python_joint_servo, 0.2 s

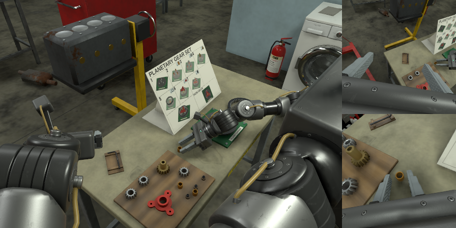R joints 26 29 -56 101 -25 -34 -133, 519 -48 27, 51 59 -62, 75 -66 0, 35. L joints 51 87 -29 132 -55 -3 -77, 491 383 403, 72 -40 -56, -53 -84 -8, 110. Torso joints 824. Base. Camera 45 527 821, 53 -56 -64, -72 -69 1
right.servo_j([0.458, 0.503, -0.975, 1.766, -0.435, -0.593, -2.321])
right.gripper.move(0.035)
left.servo_j([0.888, 1.517, -0.498, 2.309, -0.953, -0.055, -1.350])
left.gripper.move(0.110)
torso.move(0.824)
base.move(0.000, 0.000, 0.000)

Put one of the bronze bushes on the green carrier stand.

right.servo_j([0.462, 0.479, -0.983, 1.722, -0.417, -0.579, -2.345])
left.servo_j([0.887, 1.517, -0.498, 2.309, -0.952, -0.054, -1.350])
